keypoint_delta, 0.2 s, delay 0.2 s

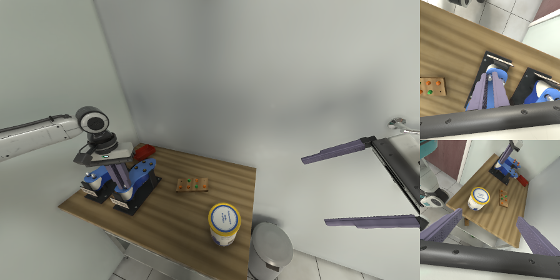R 250 273 214, -74 62 26, 3 -36 93, 128. L -311 424 346, 0 100 0, -98 0 -20, 12. Base. Camera 544, 0 55 83, 100 0 0

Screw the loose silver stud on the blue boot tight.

L500500500511500525488500475 B500500500
